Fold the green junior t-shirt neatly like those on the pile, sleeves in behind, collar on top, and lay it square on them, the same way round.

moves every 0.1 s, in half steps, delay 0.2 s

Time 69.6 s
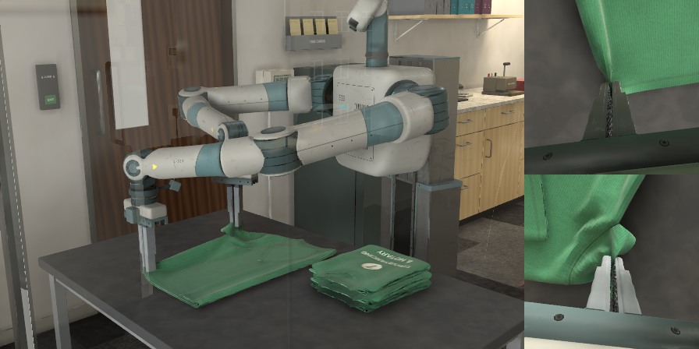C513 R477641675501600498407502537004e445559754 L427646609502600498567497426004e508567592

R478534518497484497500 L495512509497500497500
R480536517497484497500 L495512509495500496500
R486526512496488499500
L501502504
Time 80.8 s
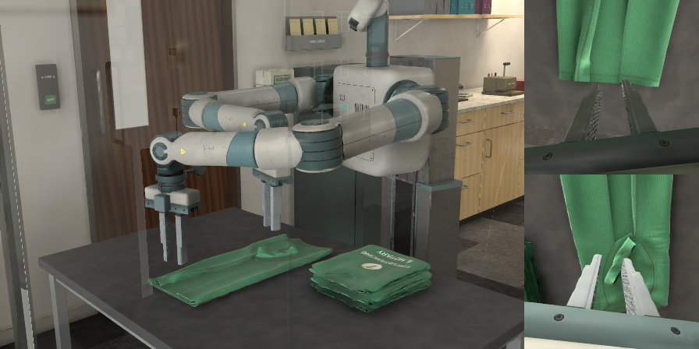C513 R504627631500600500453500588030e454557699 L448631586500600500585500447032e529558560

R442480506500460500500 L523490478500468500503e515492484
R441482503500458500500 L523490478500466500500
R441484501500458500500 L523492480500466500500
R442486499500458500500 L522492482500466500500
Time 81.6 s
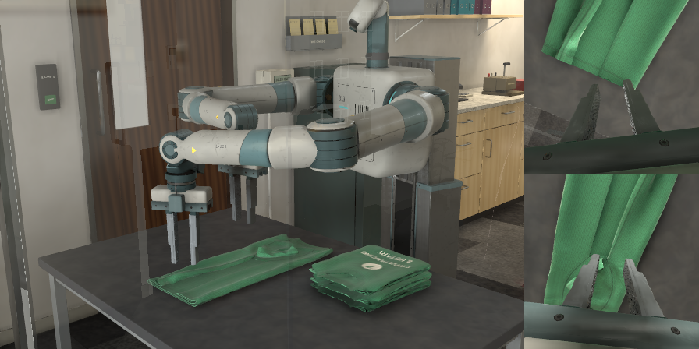C513 R484622630501600500417500556036e450553708 L455629578500600500599500483038e536557553

R445494488499460502500 L517494486500466500500
R446496484499460502500 L516494488500466500500
R447496482499458502503 L516496490500466500500
R446498478500458500500 L516496490500466500500
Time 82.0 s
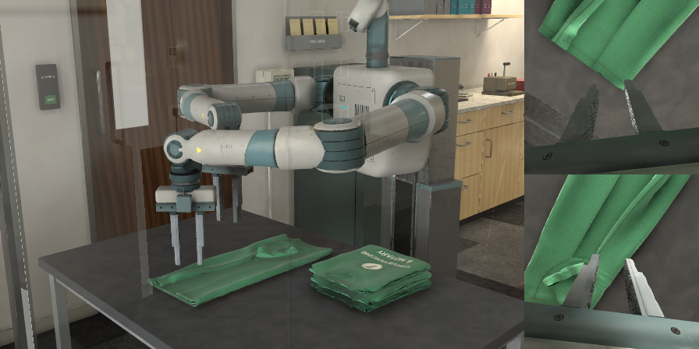C513 R474621628500600501406500534036e450552709 L458628575500600500600500503038e539557551

R445500475498456499500 L514496489500468500503
R442502470498456499500 L513496491500468500500
R439504465498456501500 L511496493500468500500
R436506462499456502500 L510496495500466500500e498496499
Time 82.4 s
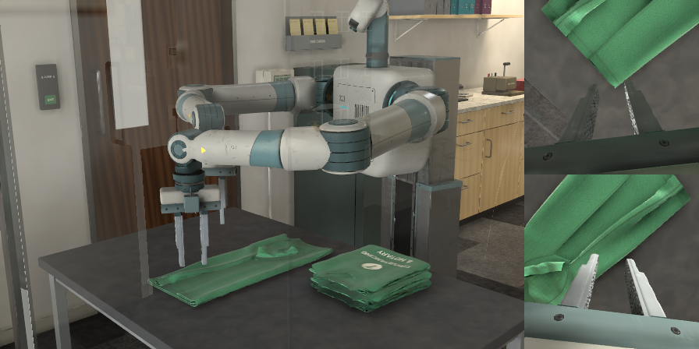C513 R464621623501600500400501509039e450552707 L460628573500600500597500523038e542557549

R432506461499456502500 L509496497500466500500
R432508461499456502500 L509496497500466500500
R435510460498456501500e519504456 L509496497500466500500
R439512461498456501500 L507496498500466500500
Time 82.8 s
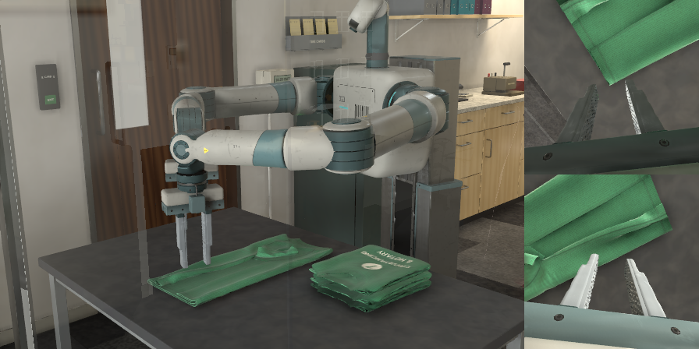C513 R453622616501600501401501483039e453554701 L461628572500600500591500542041e543556548

R441514461499456502503 L506498500500466500500
R448516466499456502500 L504498501500466500500
R453516469499456502500 L503498503500468500500
R462516474498456501500 L503502503500478500500
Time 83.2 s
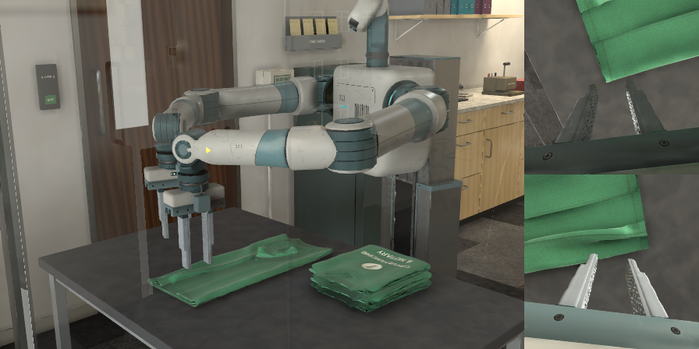C513 R442625609501600501409502458042e457554693 L462628571500600500580500560041e544556547

R471516479498458501500 L503506505
R477518485498468501500 L500512506
R485522487 L500518506
R491526489499490502500 L500524508
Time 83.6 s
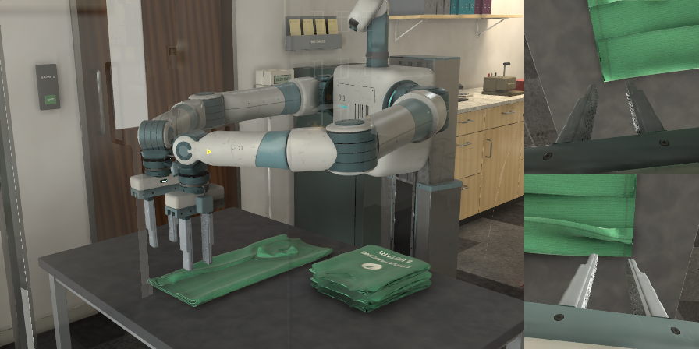C513 R437628605501600500422501437042e461557687 L462629572500600500574500567041e544557547

R497530489 L500528508
R501534490499496502500 L497528510
R503534490 L497528511
R504524495499498502500 L497520510
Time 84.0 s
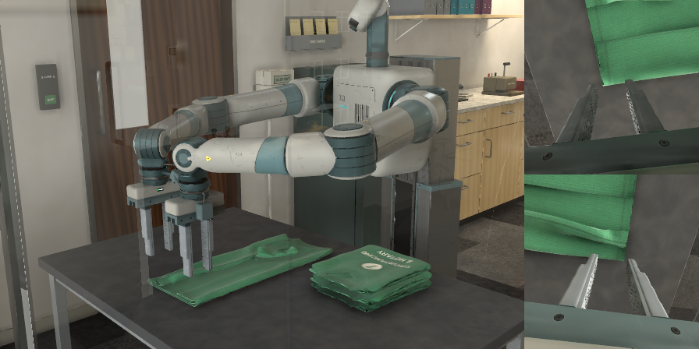C513 R435634602501600501425501434042e463560683 L462634573500600500574500567041e543560548

hold
L501500502
hold
R501498502
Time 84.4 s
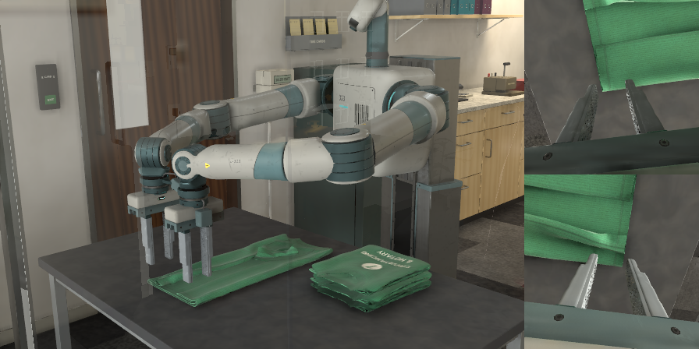C513 R435637601500600500426500433042e464562681 L461637574500600500574500567041e543561548

R501498502
hold
R503502503 L501502502
R503510503 L501510504
R503518503 L500520506
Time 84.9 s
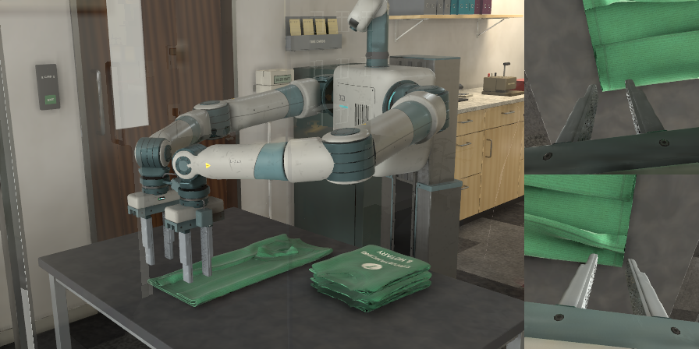C513 R435637601500600500426500433042e465562681 L461637573500600500574500567041e543561548

R503522503 L500524506
R503524503 L500526508
R503524503 L502524509
R505524504 L502524509
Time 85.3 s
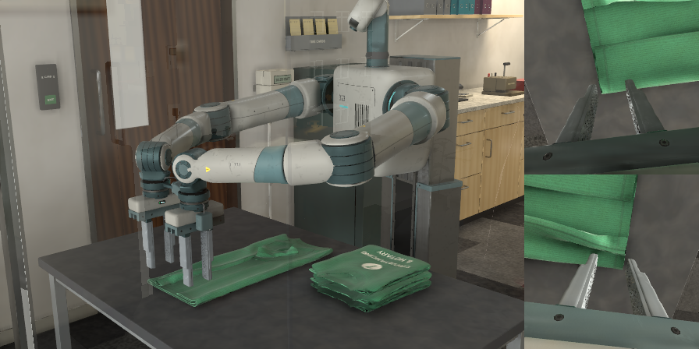C513 R436640601500600501426501433042e465564681 L461640574500600500574500567041e543563549

R505524504e509512490 L500524506
R505524504498500499500 L500524506
R503524503 L500526506499500498500
R503520503 L502520507e491510510
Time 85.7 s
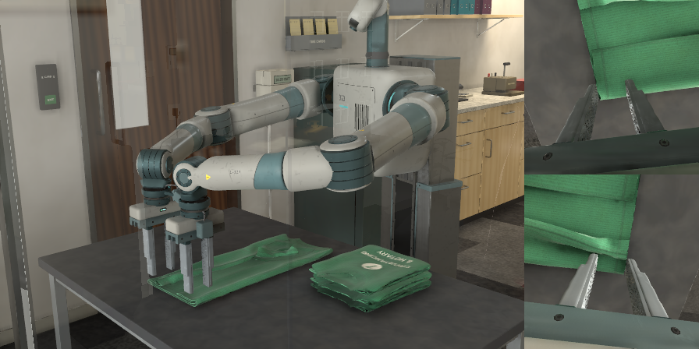C513 R436645601500600500426501433042e466566681 L461645575500600500574500567041e542566550

Le491504508
L501502502
hold
hold
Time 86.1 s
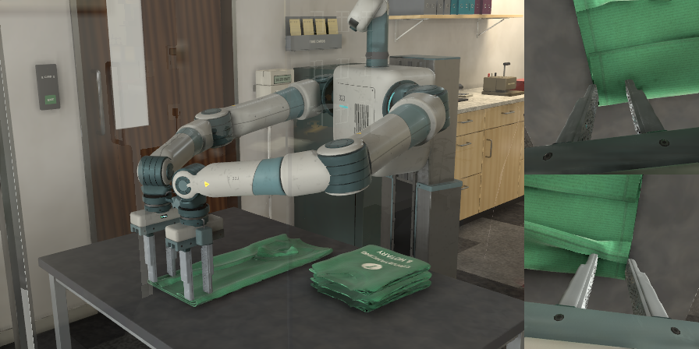C513 R436648601501600500426500433042e466568681 L461648575501600500574499567041e541567550

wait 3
R503496505
hold
hold
R501498504
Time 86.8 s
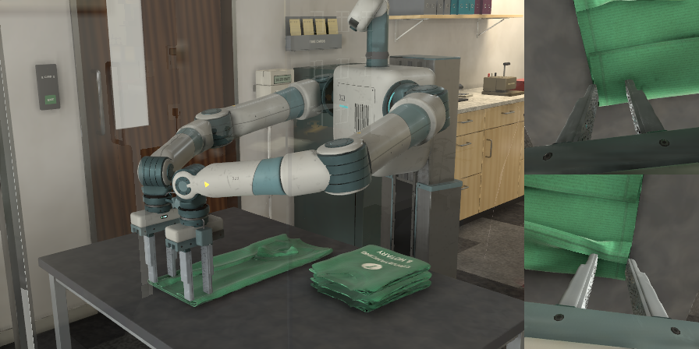C513 R437648601501600500426500433042e466568681 L461648575501600500574499567041e541567550

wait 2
L501500502
R503500503 L501502502
R503504503 L501504502
R503506503 L501506502
R501506504 L501506502
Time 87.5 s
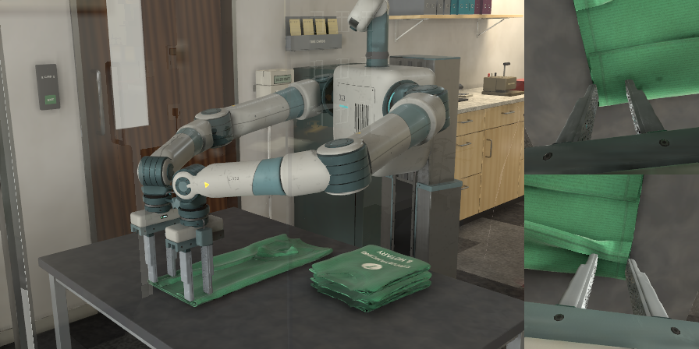C513 R436649601501600500426500433042e466568681 L461649575501600500574499567041e541567551

R501506504 L501506502
L501506502
R503502503 L501506502
hold
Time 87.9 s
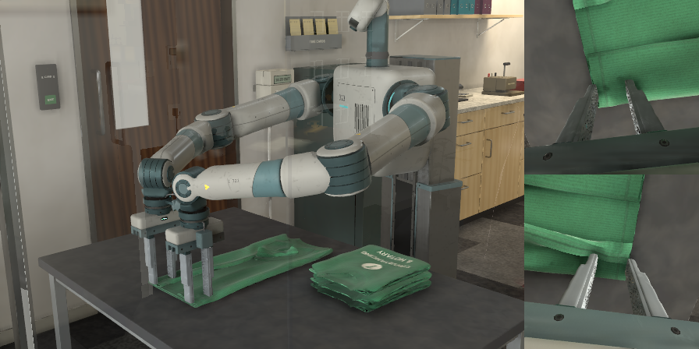C513 R436650602501600500426500433042e466569681 L461650575501600500574500567041e541568551

R501502502 L501504502
R501502502
R501504502
R501502502500500500493 L501504502500500500495
